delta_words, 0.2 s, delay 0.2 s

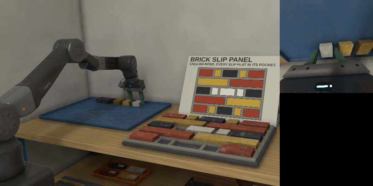R -39 411 1658, 15 96 25, -86 0 52, 55. Base. Camera 440, -1 22 98, 100 6 0

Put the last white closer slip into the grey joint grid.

R away 1 close 54
